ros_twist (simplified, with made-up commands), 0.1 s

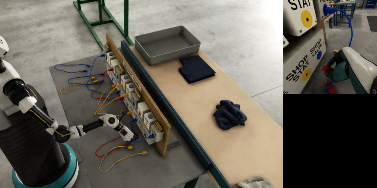R 510 -653 52, 63 -13 -77, -20 -98 0, 3, tips 14 33 124, 17 57 126, 6 45 63, -10 42 57, -22 41 51. Base. Camera -165 -1383 1506, 48 50 -72, 75 -66 4

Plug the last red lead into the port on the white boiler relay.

twist: {linear: {x: -0.008, y: 0.049, z: 0.156}, angular: {x: 0.00, y: 0.00, z: 0.00}}
gripper: {position: 0.000}
thumb: {thumb_x: 0.000, thumb_y: 0.000, thumb_z: 0.000}
index: {index_x: 0.000, index_y: 0.000, index_z: 0.000}
middle: {middle_x: 0.000, middle_y: 0.000, middle_z: 0.000}
ring: {ring_x: 0.000, ring_y: 0.000, ring_z: 0.000}
little: {little_x: 0.000, little_y: 0.000, little_z: 0.000}
cmd_vel: {linear: {x: 0.000, y: 0.000}, angular: {z: 0.00}}
